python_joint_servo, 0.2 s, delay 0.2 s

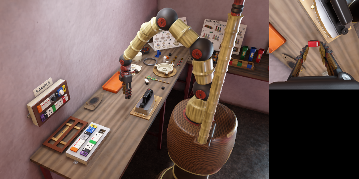R joints 9 15 35 95 0 34 -66, 560 -84 126, 1 0 -100, -83 55 -1, 43. Torso joints 265. Base. Camera -47 1026 1122, 35 -72 -61, -90 -44 0
arm.servo_j([0.159, 0.267, 0.613, 1.655, 0.003, 0.587, -1.147])
arm.gripper.move(0.043)
torso.move(0.265)
base.move(0.000, 0.000, 0.000)

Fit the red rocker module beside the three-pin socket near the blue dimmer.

arm.servo_j([0.027, 0.236, 0.595, 1.668, 0.000, 0.637, -0.460])
arm.gripper.move(0.033)
